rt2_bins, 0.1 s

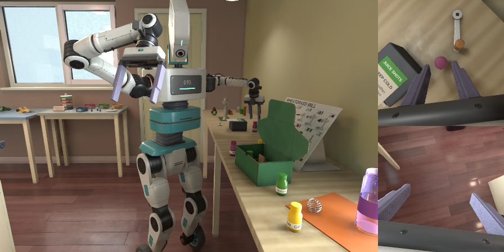R 425 -430 345, 25 -42 -87, -87 -50 0, 128. L 136 630 110, -10 33 -94, 96 29 0, 46. Base. Camera 1063 -727 420, -76 61 -23, 63 78 0

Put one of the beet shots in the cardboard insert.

0 128 128 128 128 128 128 0 127 131 120 128 128 128 164 128 128 128
